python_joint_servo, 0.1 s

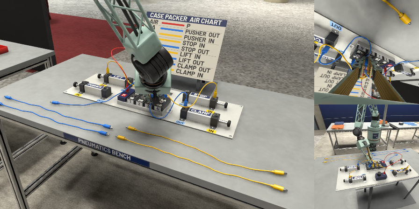R joints 31 55 93 87 37 -133, 973 -339 77, 65 30 -69, -42 91 0, 12. Torso joints 168. Camera 128 -725 567, 80 34 -49, 41 -91 3
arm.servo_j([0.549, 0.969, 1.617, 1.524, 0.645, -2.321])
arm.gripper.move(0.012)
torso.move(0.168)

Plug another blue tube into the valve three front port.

arm.servo_j([0.544, 0.967, 1.612, 1.495, 0.629, -2.289])
arm.gripper.move(0.000)
